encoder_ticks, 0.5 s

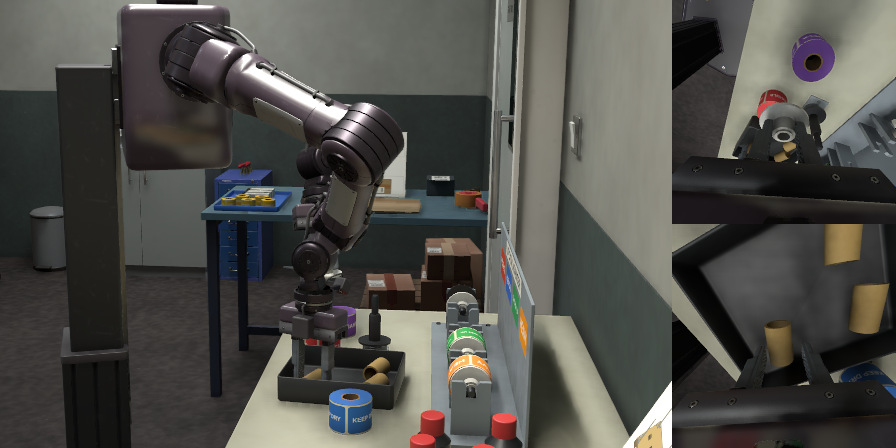R joints 64 47 -119 116 -53 -35 -74, 251 -188 36, -3 -3 -100, 72 -70 0, 44. L joints 72 50 -100 122 -56 -15 63, 340 79 163, 0 -34 -94, 100 -1 0, 27. Torso joints 919. Base. Camera -87 -1639 614, 25 95 -20, 97 -25 0
2776,2587,693,3365,1441,1647,1206,44,2863,2621,910,3435,1413,1880,2763,27,919,0,0,2048

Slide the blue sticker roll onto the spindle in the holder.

2863,2800,696,3469,1574,1692,1010,82,2862,2621,909,3434,1415,1878,2762,0,920,0,0,2048
